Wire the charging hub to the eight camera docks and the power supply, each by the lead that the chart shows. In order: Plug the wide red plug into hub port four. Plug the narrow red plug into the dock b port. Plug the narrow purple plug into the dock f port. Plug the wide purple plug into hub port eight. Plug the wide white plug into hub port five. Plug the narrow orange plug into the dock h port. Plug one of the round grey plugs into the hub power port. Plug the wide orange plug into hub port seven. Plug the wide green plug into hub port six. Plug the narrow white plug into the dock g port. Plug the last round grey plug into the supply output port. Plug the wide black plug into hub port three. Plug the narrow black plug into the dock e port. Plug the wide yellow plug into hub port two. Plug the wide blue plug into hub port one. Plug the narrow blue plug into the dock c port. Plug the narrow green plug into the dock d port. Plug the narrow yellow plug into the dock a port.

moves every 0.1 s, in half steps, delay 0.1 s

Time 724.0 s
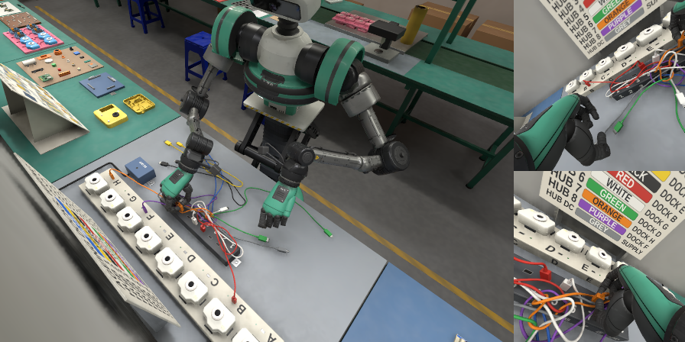C548 R446684376500599486428490432000t516535606i519554611m506545562r490543555l478542550e444660481 L516673362499600500551500586014t517474607i517433608m506457575r490460567l479461559e609646404

hold
hold
hold
R500520502e495500505
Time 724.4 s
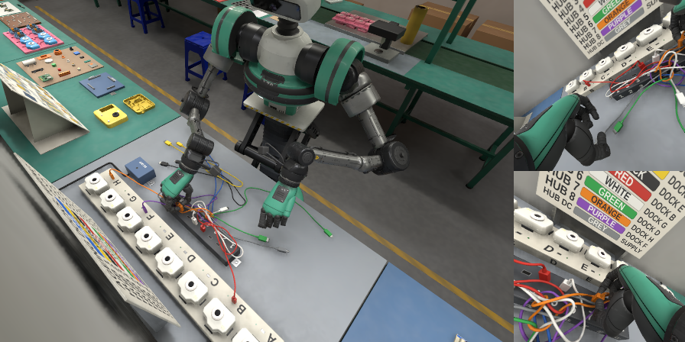C548 R446684376499599486426490433000t516535606i519554611m506545562r490543555l478542550e445660480 L516673362499600500551500586014t517474607i517433608m506457575r490460567l479461559e609646404

R500524502
R500528502
R500532502502498498500
hold
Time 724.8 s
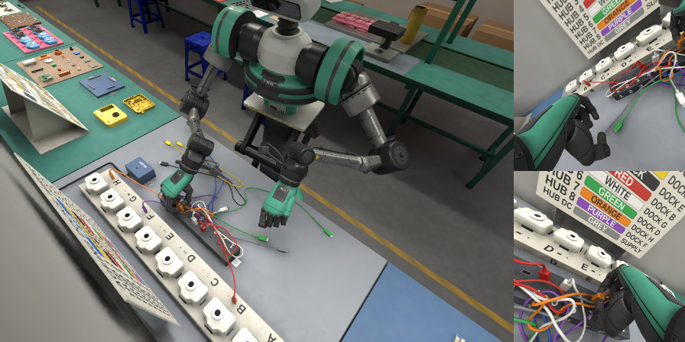C548 R446685376499599485426489434000t515535606i519554611m506545562r490543555l478542550e444660481 L516672362499600500551501586014t517474607i517433608m506457575r490460567l479461559e609647404

hold
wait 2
R500526502
R500530502
hold
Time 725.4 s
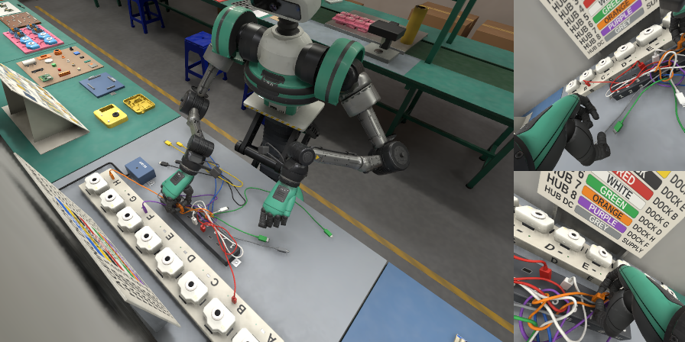C548 R446686376499599485427489433000t515535606i519554611m506545562r490543555l478542550e444660481 L516673362499600500551501586014t517474607i517433608m506457575r490460567l479461559e609647404

hold
hold
R500524502502500498500t505520488i506478481m500500501r500500502l500500501 L497510493500494498500
R500518502t503511494i502490490m500499505r500497503l500499503 L498520489500488500500
R500510500500500498500t502499499i499506496m500499509r500498506l501498507 L497534483500476500500
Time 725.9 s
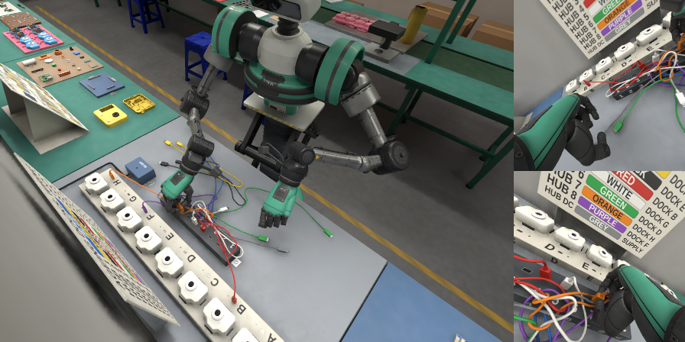C548 R446686376499599485427489433000t516535606i519554610m506545563r490543555l478542551e444660481 L516674362500600500549500587014t517474607i517433608m506457575r490460567l479461559e608648405

R500504500498500498500t501493502i498511498m500501508r500498508l501498505 L498546479500468500500
R498500500t501492502i496512499m500500508r500499508 L499552477500464498500
R496500499t501492501m500500505r500500507l500500502 L500548480500466498500
R496492501i499504500m500500505r500500507 L499538484500474500500
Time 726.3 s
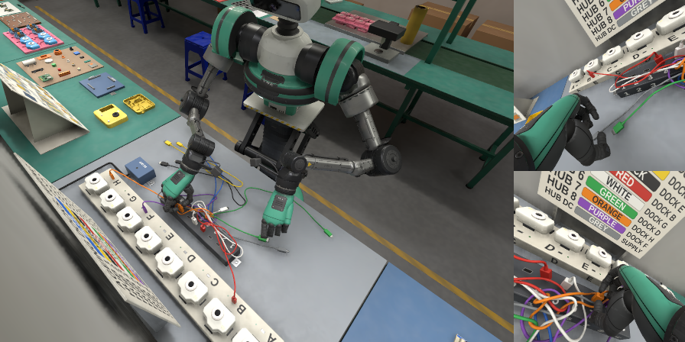C548 R446685376499599485427489433010t517529607i517565607m506544573r490539561l478539556e444660481 L516682358500600500530500595014t517474607i517433608m506457575r490460567l479461559e603653407

R493478505i500500501m500500504l500500502 L498526489500482500500
R487454512500500500500t500501500i500498500r499501506 L499514494500490500500
R484432517500498502500t500502500m500500499r499502505l501500502
R490424520498490508500m500500498r500501500
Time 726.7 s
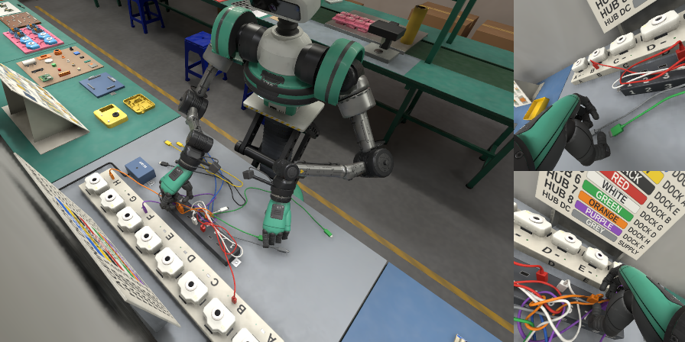C548 R445680377499599485426489433014t518526607i517566608m506544577r490539567l478539559e443659481 L516687356500600500519500598014t517474607i517433608m506457575r490460567l479461559e601655407

R502432519499482514500t500502500m500500498r500500498e470480506
R517452514499472524500r500500498
R529470510500464531500m500500499r500500498
R540482506500458537500
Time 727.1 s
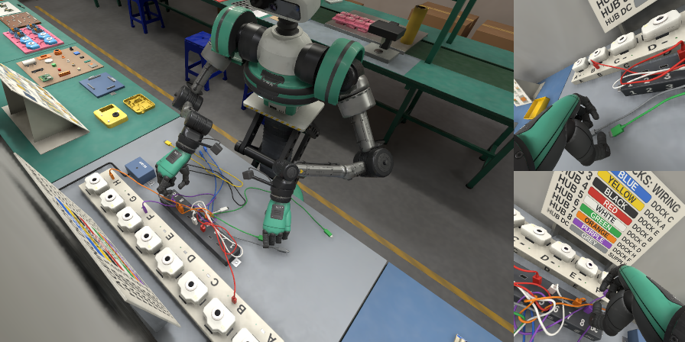C548 R445667381491598483436481426011t518529607i517565608m506544575r490540568l479539560e438656482 L516687356500600500519500598014t517474607i517433608m506457575r490460567l479461559e601655407

R544484505500454539500
R543484507499452541500
R543484507498452540500
R543484507498452540500
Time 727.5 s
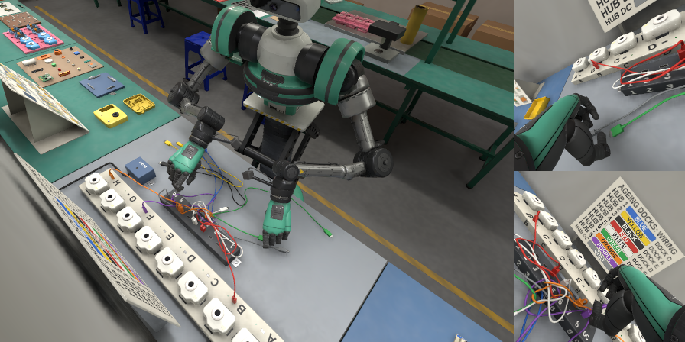C548 R452663382471593478468468411010t518529607i517565608m506544575r490540566l479539560e433654485 L516687356500600500519500598014t517474607i517433608m506457575r490460567l479461559e601655407

R546486506498452540500
R546484506499452541500
R546484506500454539500e472474506
R541486507498456536500
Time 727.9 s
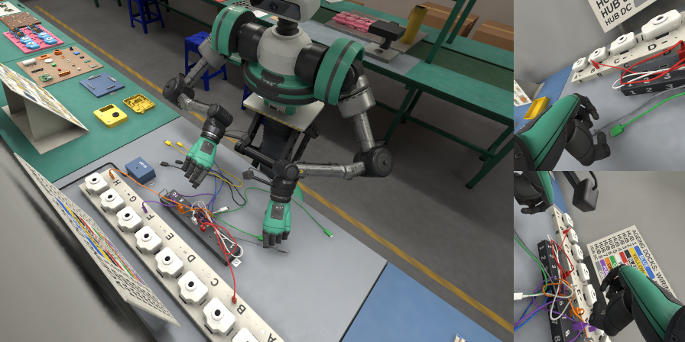C548 R462659383453580462514465408010t518529607i517565608m506544574r490540566l479539560e428649487 L516687356500600500519500598014t517474607i517433608m506457575r490460567l479461559e601655407

R538488506499460533500
R527490506499470524500
R518494504499480516500
R508498502500490508500
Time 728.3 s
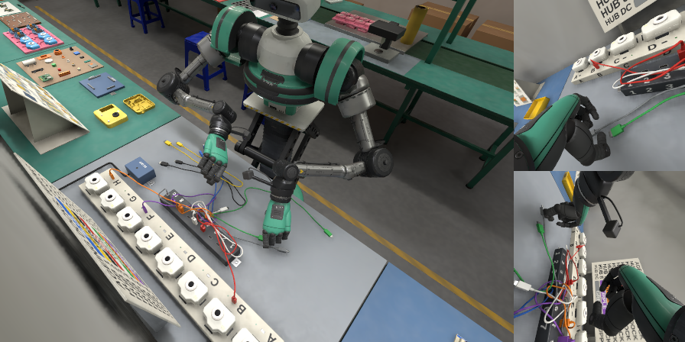C548 R468656383448569449543470415010t518529607i517565608m506544574r490540566l479539560e424646488 L516687356500600500519500598014t517474607i517433608m506457575r490460567l479461559e601655407

hold
hold
hold
L497512503
L496526507
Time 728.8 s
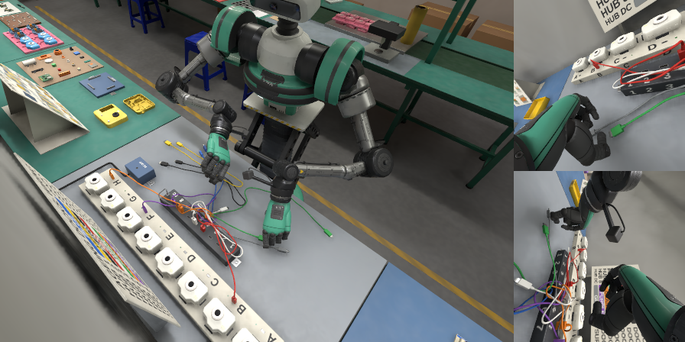C548 R469656383448568448546471416010t518529607i517565608m506544574r490540566l479539560e424645488 L516687356500600500519500598014t517474607i517433608m506457575r490460567l479461559e601655408

L494540509498502500500
L494544509
L496538507
L499528504
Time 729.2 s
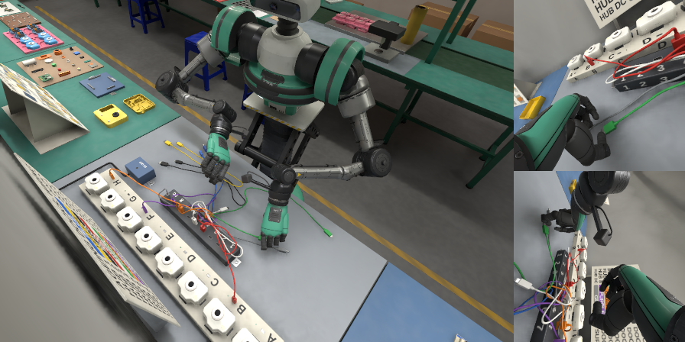C548 R469656383448568448546471416010t518529607i517565608m506544574r490540566l479539560e424645488 L515694357500600499520500598014t517474607i517433608m506457575r490460567l479461559e601657410

L500520500
L500516500
hold
hold
